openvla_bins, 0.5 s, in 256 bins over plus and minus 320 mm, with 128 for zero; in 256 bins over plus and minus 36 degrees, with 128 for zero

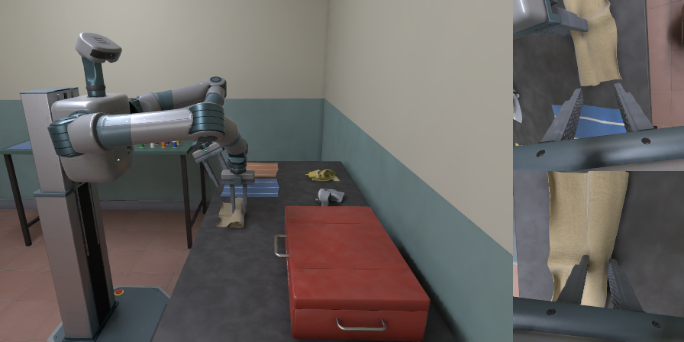R -70 159 1430, 1 95 31, 100 0 -4, 32. L -143 42 1528, 43 88 19, -90 40 17, 53. Base. Camera 625, -1 -95 -31

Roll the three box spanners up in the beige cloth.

128 128 128 128 128 128 63 128 128 128 128 128 128 105 128 128 128
